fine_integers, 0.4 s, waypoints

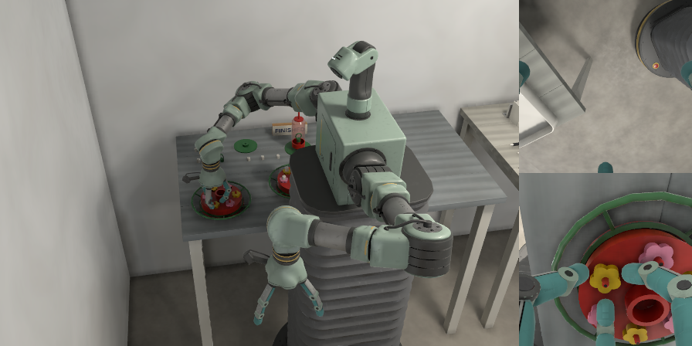R 426 -275 59, 0 0 -100, -43 -90 0, 36, tips 0 -26 147, 23 13 147, -22 13 146. L 304 422 317, 0 0 -100, 0 -100 0, 142, tips 0 82 147, 71 -41 147, -71 -41 147. Base. Camera 474 1263 1352, -11 -79 -61, -99 15 -2
42637,-27498,5852,30630,-6875,-68,3613,0,-2621,14672,2257,1305,14663,-2243,1298,14648,30357,42206,31665,31400,7,-34,14210,0,8201,14657,7109,-4103,14653,-7107,-4106,14653,0,0,0

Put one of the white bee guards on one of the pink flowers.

38596,-31694,9063,30629,-6878,-83,3681,0,-2559,14678,2237,1312,14660,-2342,1298,14648,30348,42201,31673,31403,6,-26,14210,0,8201,14657,7110,-4104,14652,-7109,-4107,14652,7,0,0
